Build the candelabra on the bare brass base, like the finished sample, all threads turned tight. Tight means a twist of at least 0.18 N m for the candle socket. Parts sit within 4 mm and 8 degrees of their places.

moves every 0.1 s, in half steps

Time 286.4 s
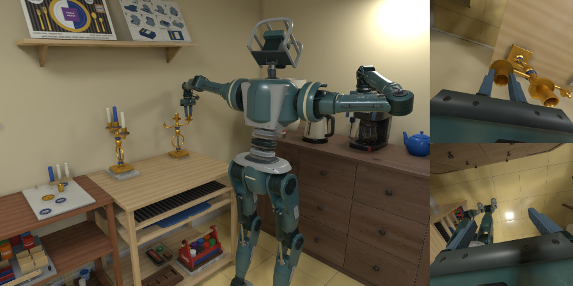C516 R677575600500600499571499429110e676545529 L449604777500600500425500434030e475539707

L498498501
hold
hold
L498498501500454500510e498504496
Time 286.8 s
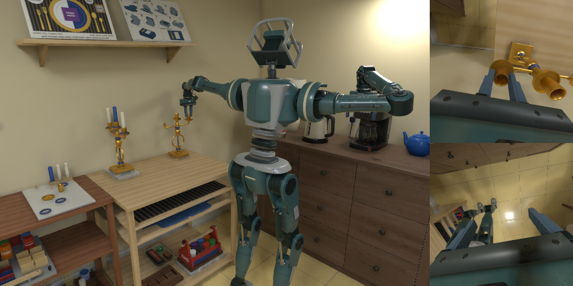C516 R677575600500600499571499429110e676545529 L449604777500600500418500443030e475540707

L498498501500408500506
L500500500500388500500
L503502501500388500500
L501500502500388500500
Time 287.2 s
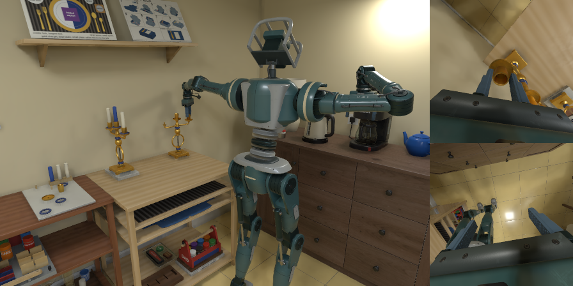C516 R677575600501600499571499429110e676545529 L449604777500600500477500403036e475539707

L501500502500388500500
L500500500500386500500
L500500500500386500500
L499500503500388500500
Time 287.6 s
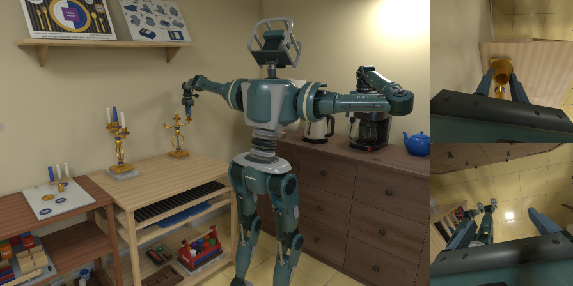C516 R677575600501600499571499429110e676545529 L449604777500600500556500417036e475538707

L499500503499388498500
L500500500499388498500
L500500500500388500500
L499500498500388500500
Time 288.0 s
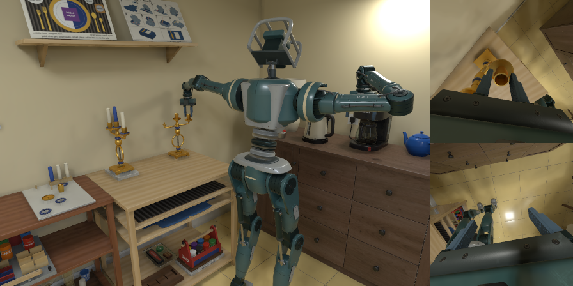C516 R677575600501600499571499429110e676545529 L449604777500600500599500484036e476538708

L499500498500388500500
L498500501500388500500
L498500501498388501500
L500500500498386501500e501504502
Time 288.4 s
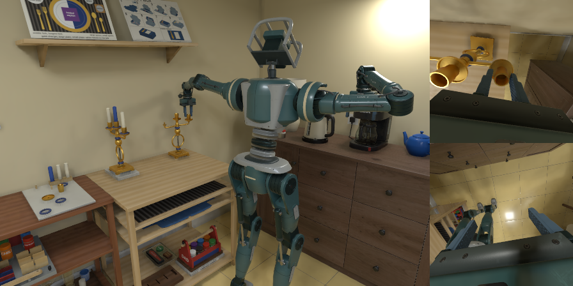C516 R677575600501600499571499429110e676545529 L449604777500600500579500561036e477537708

L502500499500386500500
L499500498500388500500
L497500499500388500500
L500502500499388498500
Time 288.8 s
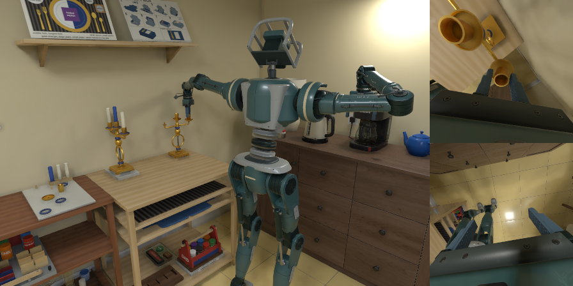C516 R677575600501600499571499429110e676545529 L449604777500600500519500598036e477537708

L500500500499388498500
L501500497500388500500
L499500498500388500500
L501500497500388500500
